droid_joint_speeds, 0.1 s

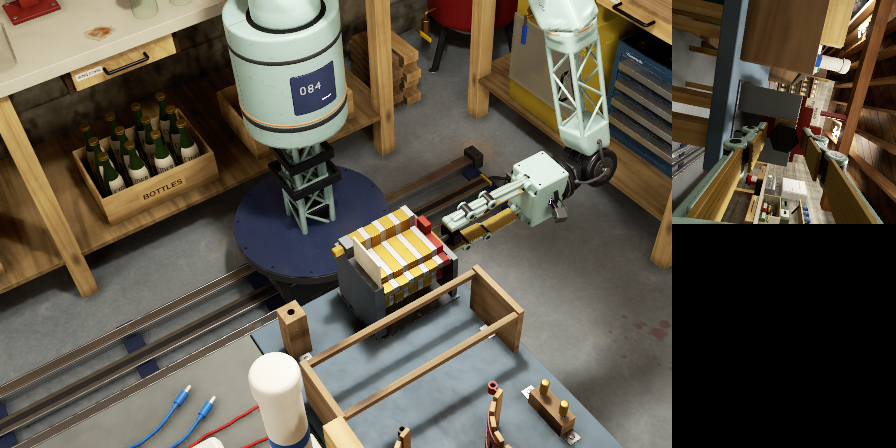R joints -21 72 92 -69 96 72, 776 -48 95, -1 -100 0, 7 0 100, 57. Torso joints 153. Base. Camera 1597 -715 1227, -62 31 -72, 52 85 -8

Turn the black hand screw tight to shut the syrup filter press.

[-0.01, 0.01, 0.05, -0.08, 0.01, -1.51, 0.68, 0.000, 0.000, 0.000, 0.00]
